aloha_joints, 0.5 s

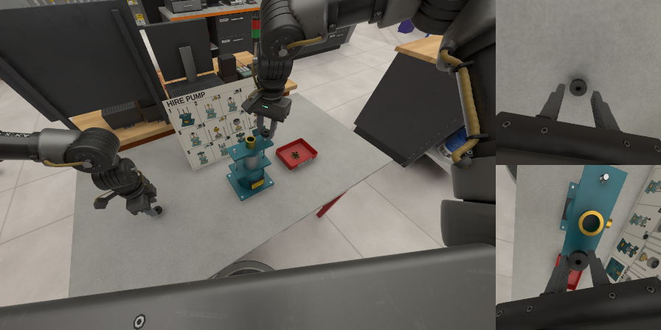R joints 123 12 -118 99 -65 29 -149, 523 -111 246, 0 0 -100, 59 81 0, 30. L joints 100 44 -123 127 -65 -10 93, 401 302 46, 0 0 -100, 97 25 0, 44. Torso joints 717. Base. Head -6 53. Camera 124 -8 605, 60 -7 -79, -11 -99 0
[1.738, 0.774, -2.145, 2.216, -1.133, -0.173, 1.628, 0.40, 2.147, 0.206, -2.065, 1.720, -1.127, 0.504, -2.593, 0.28, 0.717, 0.000, 0.000, 0.000, -0.112, 0.918]

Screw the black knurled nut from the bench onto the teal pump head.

[1.663, 0.761, -2.152, 2.170, -1.100, -0.229, 1.593, 0.40, 2.139, 0.203, -2.088, 1.725, -1.100, 0.492, -2.742, 0.17, 0.717, 0.000, 0.000, 0.000, -0.112, 0.917]
